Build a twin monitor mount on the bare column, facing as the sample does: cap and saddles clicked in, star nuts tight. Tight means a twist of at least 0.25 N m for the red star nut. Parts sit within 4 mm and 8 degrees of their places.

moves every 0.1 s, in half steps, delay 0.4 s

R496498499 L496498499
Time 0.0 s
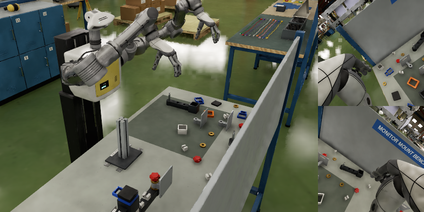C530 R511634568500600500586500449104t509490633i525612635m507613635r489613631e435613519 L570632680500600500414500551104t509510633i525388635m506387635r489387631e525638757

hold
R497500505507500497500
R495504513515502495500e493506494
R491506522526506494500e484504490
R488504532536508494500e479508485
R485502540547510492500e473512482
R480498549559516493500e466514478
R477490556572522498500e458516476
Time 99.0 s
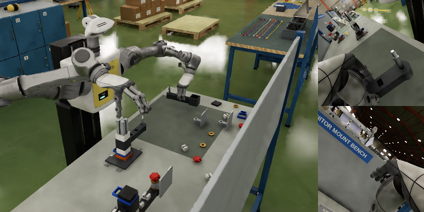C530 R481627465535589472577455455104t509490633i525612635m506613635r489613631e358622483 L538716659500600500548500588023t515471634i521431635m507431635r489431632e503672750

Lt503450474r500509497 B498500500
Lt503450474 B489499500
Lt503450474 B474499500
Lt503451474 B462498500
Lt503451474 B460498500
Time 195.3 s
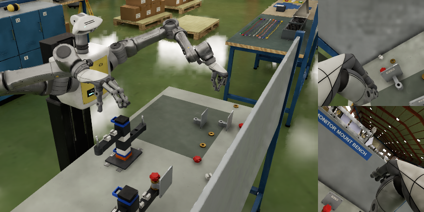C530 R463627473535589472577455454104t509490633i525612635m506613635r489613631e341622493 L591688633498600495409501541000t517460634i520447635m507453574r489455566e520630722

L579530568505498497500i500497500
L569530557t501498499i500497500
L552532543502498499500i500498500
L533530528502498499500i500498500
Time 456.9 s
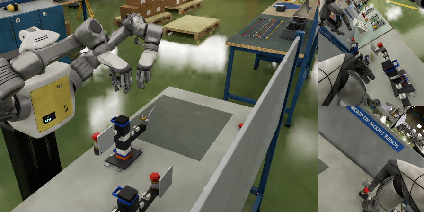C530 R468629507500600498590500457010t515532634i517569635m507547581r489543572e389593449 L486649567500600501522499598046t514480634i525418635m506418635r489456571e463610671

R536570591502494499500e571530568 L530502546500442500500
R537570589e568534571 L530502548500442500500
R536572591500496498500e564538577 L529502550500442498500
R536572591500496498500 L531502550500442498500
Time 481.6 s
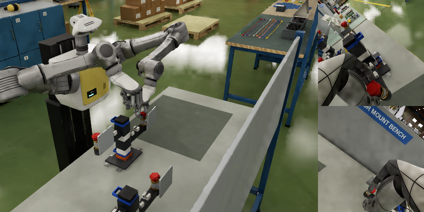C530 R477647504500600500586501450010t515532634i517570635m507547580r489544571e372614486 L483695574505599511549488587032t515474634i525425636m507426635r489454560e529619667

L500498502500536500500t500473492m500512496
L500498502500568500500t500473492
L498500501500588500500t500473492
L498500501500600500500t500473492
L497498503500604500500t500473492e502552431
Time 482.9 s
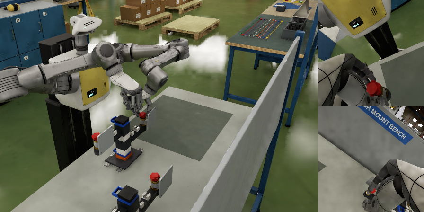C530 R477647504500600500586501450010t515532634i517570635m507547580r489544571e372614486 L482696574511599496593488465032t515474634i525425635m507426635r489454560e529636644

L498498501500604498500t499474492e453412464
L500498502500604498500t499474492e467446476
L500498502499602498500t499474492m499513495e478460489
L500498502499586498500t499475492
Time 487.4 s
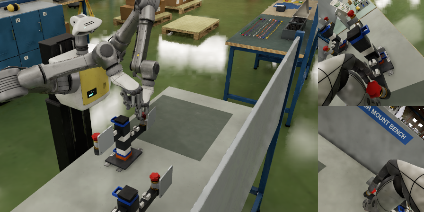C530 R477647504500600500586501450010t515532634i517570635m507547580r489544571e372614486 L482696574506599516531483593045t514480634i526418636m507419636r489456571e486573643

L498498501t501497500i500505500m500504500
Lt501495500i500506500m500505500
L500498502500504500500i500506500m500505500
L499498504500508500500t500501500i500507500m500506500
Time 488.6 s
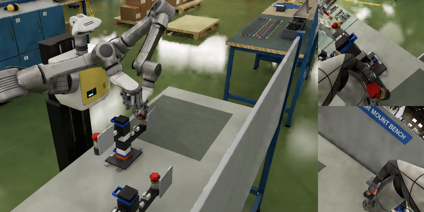C530 R477647504500600500586500450010t515532634i517570635m507547580r489544571e372614486 L482696574513598513568482571033t514476634i526428635m507426635r489456570e514594655

L498500501502612500500t502472492r500500497e505556435
L498500501502612500500t502472492r500499497
L496500501502610500500t502472492r500499497e487532433
L496500501500610500500t502472492r500499497
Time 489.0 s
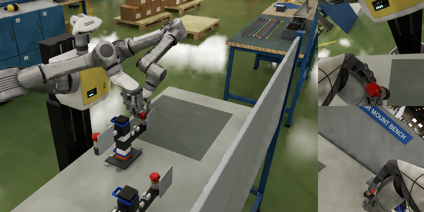C530 R477647504500600500586500450010t515532634i517570635m507547580r489544571e372614486 L482696575518598501598482509032t514475634i526428635m506426635r489456566e523612652

L496500501500612498500t502472492r500499498e482516446
L498502500500612498500t502472492
L496500499500610498500t502472492r500498499e484512461
L496500499500608498500t502473492e482492471
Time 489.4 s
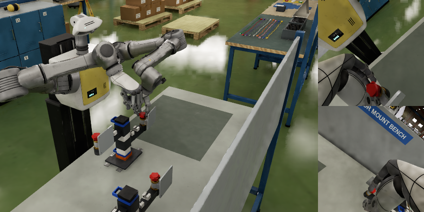C530 R477647504499600500586501450010t515532634i517570635m507547580r489544571e372614486 L482696575511598486565482426032t514475634i526428635m507426635r489455562e523623637

L496500499500592498500t502473492e480478479
L494500501502568499500t501473492
L494500501500536498500t501473492
L496502501500512500500t501473492
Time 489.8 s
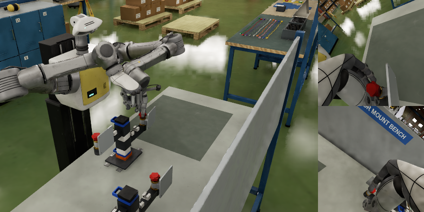C530 R477647504499600500586501450010t515532634i517570635m507547580r489544571e372614486 L483696575498598482490482402032t515474634i526427635m506425635r489453560e520623630

Lt501473492
Lt501473492
Lt501480495i498511497m500511496
Lt500493499i499504499m500504499
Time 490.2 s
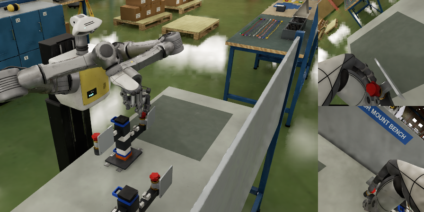C530 R477647504499600500586501450010t515532634i517570635m507547580r489544571e372614486 L483696574493598484460483410032t514474634i526427635m506425635r489453560e519622629

Lt500501500i500499500m499500500
L493500503498496500500m499500500
L493500503498492500500t500501500m500500499
L495500503498480501500t500501500i500500499m501500500e498496500
L495500503495464503500t500503500i500498500m500498500
L493500504493442503500t499505500i499493500m500495500r500502503
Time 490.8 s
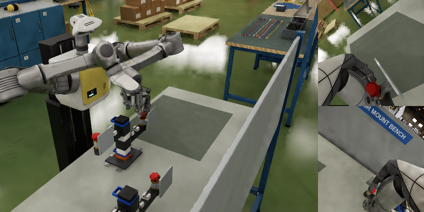C530 R477647504500600500586501450010t515532634i517570635m507547580r489544571e372614486 L483696574493598484460483410035t514476634i526425636m506423636r489453560e519622629

L495500505492420500500t499503500i499493500r500503507e506492518
L495500505490404500500m500498500r500503507
L495498503490396500500i500499500r500501506e509486531
L494498501492392498500i500502500r500500504
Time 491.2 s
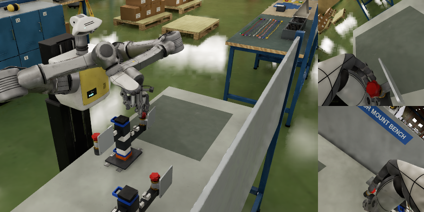C530 R477647504500600500586501450010t515532634i517570635m507547580r489544571e372614486 L482696574496598480480480404039t514478634i527423636m506421636r489453560e519621630

L494498501495390497500r500500503e505478532
L494498499496390499500
L497498497498390500500e500470535
L499498498500390502500r500500501
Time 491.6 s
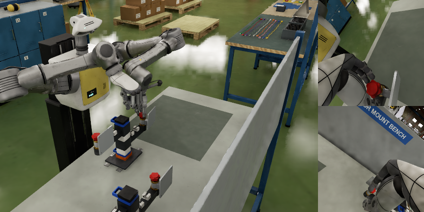C530 R477647504500600500586501450010t515532634i517570635m507547580r489544571e372614486 L482696574517596478557472423046t514480634i526418635m506418636r489456569e521618637

L500498498497390505500e493460539
L502498499496390507500
L502496499496390507500e477440538
L502498500492390508500e454418528
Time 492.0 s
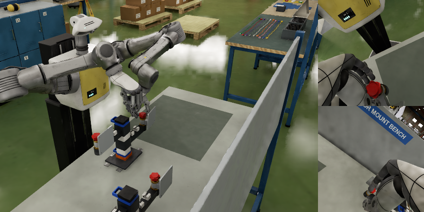C530 R477647504500600500586501450010t515532634i517570635m507547580r489544571e372614486 L482696574529596495594470481045t514480634i526419635m506418636r489456571e521613643

L502498500490394508500e420390508
L500498502490412506500
L499498504491436504500
L501496506494464501500
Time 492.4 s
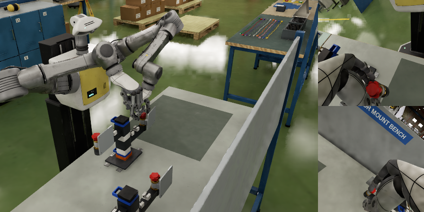C530 R477647504499600500586501450010t515532634i517570635m507547580r489544571e372614486 L482696574517597516571476566045t514480634i526419635m506418636r489456572e514596652

L503494505
hold
hold
hold
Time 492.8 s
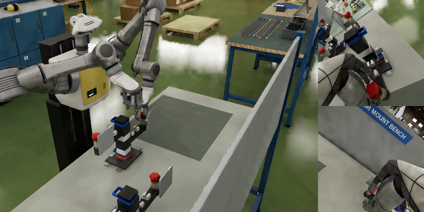C530 R476647504500600500586501450010t515532634i517570635m507547580r489544571e372614486 L481696574505598517531483593045t514480634i526419635m506418636r489456572e487574644

hold
L493498503
hold
L500500502
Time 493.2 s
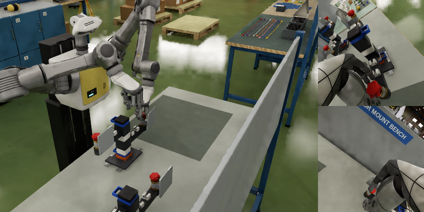C530 R477647504499600500586501450010t515532634i517570635m507547580r489544571e372614486 L483696574505599516531483594045t514480634i526419635m506418636r489456572e486573643

L500500502
hold
hold
L499500504t501497500i500504500m500504500
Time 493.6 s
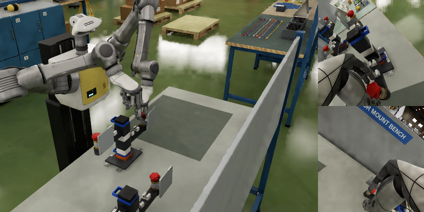C530 R476647504500600500586501450010t515532634i517570635m507547580r489544571e372614486 L482696574506598516531483594045t514480634i526419635m506418636r489456572e485573643

L499500504500502500500t501495500i500505500m500506500
L499500504500504500500i500505500m500506500
L499500504500508502500t500501500i500505500m500506500
L497500503500520502500i500505500m500506500e596558547
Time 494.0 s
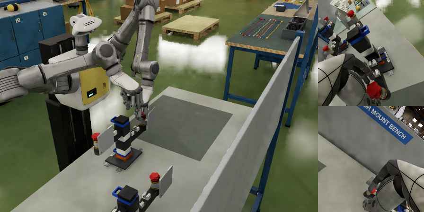C530 R477647504500600500586501450010t515532634i517570635m507547580r489544571e372614486 L482696574506598516531483594044t514480634i526420635m506419636r489456572e485573643

L500500502498536500500i500505500m501501499
L499500504500558500500i500505500
L499500506500578500500t500497500i500501500m500502499e619636534
L498500508500594500500t501487498i499506498m500508498r500500498
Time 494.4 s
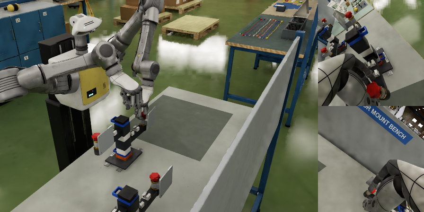C530 R476647504500600500586500450010t515532634i517570635m507547580r489544571e372614486 L482696574506598516536483592037t514479634i526426635m506425636r489456572e491575646

L494500507502606500500t502477495i498513496m499512496r500500497e557608474
L496500507502610500500t502472492i498517495m499515495r500500497e533588454
L496500507502610500500t502473492r500500497e516570442
L499500506502610500500t502472492i497517495m500515495r500500497e503554435
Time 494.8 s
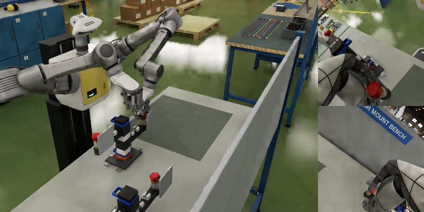C530 R477647504500600500586500450010t515532634i517570635m507547580r489544571e372614486 L482696574515598509580482557034t514477634i526426636m507427635r489456571e521605656

L499500506502610500500t502472492r500500497
L499500506502610499500t502473492r500500497e486530435
L501500504500610498500t502472492r500499497
L501500504501610496500t502472492i498516495r500499497e480512446
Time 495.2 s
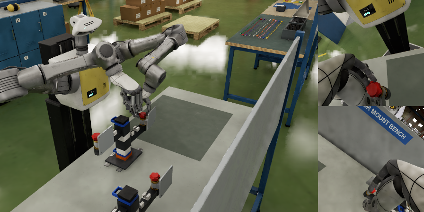C530 R477647504500600500586500450010t515532634i517570635m507547580r489544571e372614486 L482696574517598495596483479032t514476634i526427636m506428635r489456567e525620646

L501500502501610496500t502472492r500499497
L500500500501610496500t502472492e482502463
L500500500500606498500t502472492m500515494r500499498e478476472
L500500500499588498500t502473492
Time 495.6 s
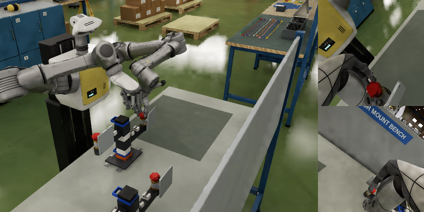C530 R477647504500600500586501450010t515532634i517570635m507547580r489544571e372614486 L482696575509598485557483420032t514476634i526427636m506429635r489456563e524625637

L498500500499566498500t501473492r499499499e494494492
L498500500499538498500t501473492i497517495
Lt501473492r500499500
Lt501473492
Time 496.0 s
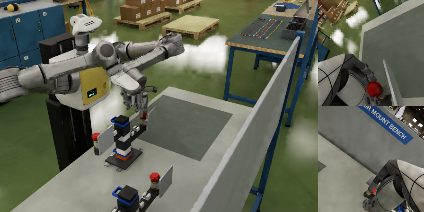C530 R477647504499600500586501450010t515532634i517570635m507547580r489544571e372614486 L482696575496598483483483403032t514476634i527427636m507428635r489454561e520624630

Lt501473492
Lt501479495i498513497m500512496
Lt500493499i499504499m500504499
L496498499498498500500t500501500i500500499m499500500
